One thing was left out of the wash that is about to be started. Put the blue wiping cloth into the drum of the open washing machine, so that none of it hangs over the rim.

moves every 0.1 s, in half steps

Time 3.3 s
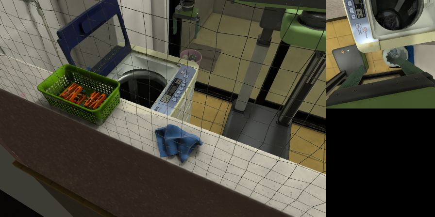C549 R533680539500600500408500540110e557613533

R500500500500500500478
R492500489500500504500
R478500473502500510500
R461498450504500518500
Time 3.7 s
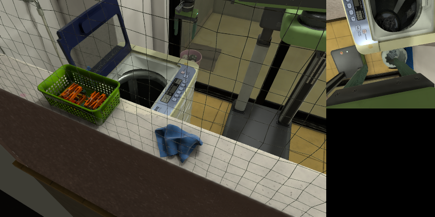C549 R531680537497600500408497540088e558613532

R447496429505500525500
R435492409504500531500
R430486393501502537500
R427480382499502540500
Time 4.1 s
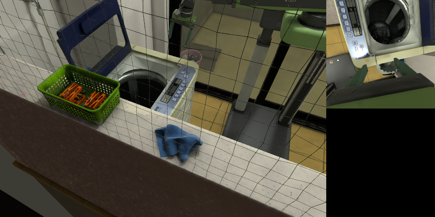C549 R521679522480598503410480540088e559613519

R430476375496502541500
R435470371493500539500
R443466368491500538500
R448464366488500536500
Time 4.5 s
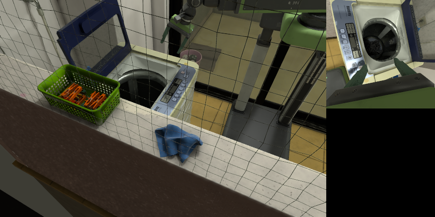C549 R510674501459591500417462541088e562613503

R454460365486500535500
R459458363482500534500
R466456362480500533500
R474454362479500532500
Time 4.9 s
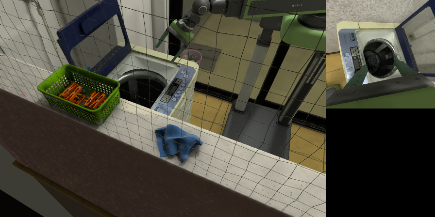C549 R504668478442581493425451546088e566613489

R481452361477498531500
R486450359476498528500
R491450359473498526500
R497450360472498524500
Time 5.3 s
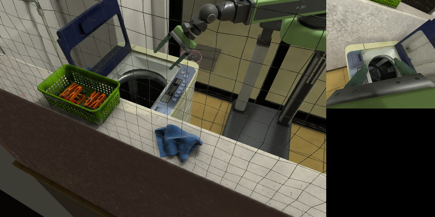C549 R501660455431570482433447552088e571613475

R501450360471498521500
R508450360469496520500
R513450360468496517500
R517452360467496514500
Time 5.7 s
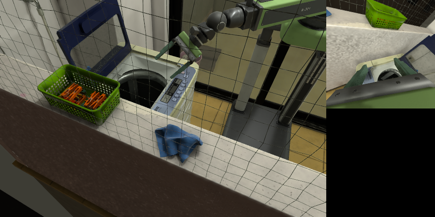C549 R503652432424558470438450560088e576613463

R521452362467496512500
R525454362466494509500
R529456364465494506500
R532458363464494504500
